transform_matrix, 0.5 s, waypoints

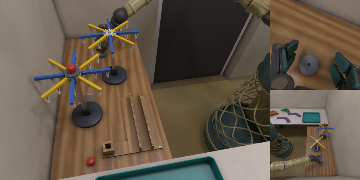R 906 -668 790, 63 -8 -77, -12 -99 0, 85. Base. Camera 1056 314 1497, -24 -60 -76, -93 37 0
matrix: 0.767 -0.118 0.631 0.906 -0.089 -0.993 -0.077 -0.668 0.636 0.003 -0.772 0.790; gripper: 0.085
base: 0.000 0.000 0.000

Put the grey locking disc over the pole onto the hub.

matrix: 0.768 -0.109 0.632 0.908 -0.082 -0.994 -0.071 -0.663 0.635 0.002 -0.772 0.750; gripper: 0.074
